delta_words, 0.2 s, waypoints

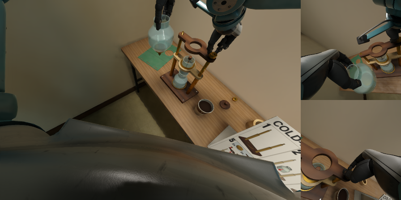R 243 269 334, 1 100 1, 93 -1 38, 0, tips 27 40 120, 15 61 125, 6 45 62. L 43 188 396, 0 100 0, -48 0 -88, 49, tips 16 -12 125, 20 -76 125, 4 -77 125. Base. Camera 1350, 0 90 44, 100 0 0

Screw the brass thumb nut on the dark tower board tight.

R left 2 up 1 near 1 cw 3t494518492i505473487m500499501 L left 1 up 2 near 1 tipaway 0 close 15t500480497i499512498m501507498 B500500500
